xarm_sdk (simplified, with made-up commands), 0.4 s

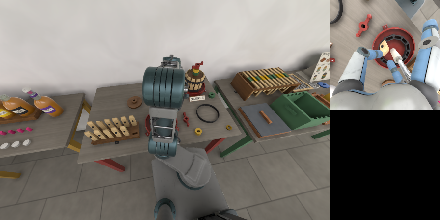R 433 18 199, -11 1 -99, 12 99 0, 24, tips 0 -21 157, 115 0 145, 0 21 158, -115 0 145. Base. Head -12 54. Camera 11 148 761, 58 -12 -81, -21 -98 0
arm.set_servo_cartesian([432.7, 17.9, 198.9, -179.8, -6.6, 173.1])
arm.set_gripper_position(126)
arm.move_thumb(0.0, -21.4, 157.3)
arm.move_index(115.4, 0.0, 145.0)
arm.move_middle(0.0, 21.3, 157.5)
arm.move_ring(-115.0, 0.0, 145.3)
base.move(0.0, 0.0, 0.0)
head.move(-12.0, 54.0)

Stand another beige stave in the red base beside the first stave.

arm.set_servo_cartesian([486.7, 93.4, 231.3, -180.0, -7.0, 139.1])
arm.set_gripper_position(130)
arm.move_thumb(0.0, -21.8, 157.4)
arm.move_index(123.6, 0.0, 138.3)
arm.move_middle(0.0, 22.1, 157.6)
arm.move_ring(-122.9, 0.0, 138.9)
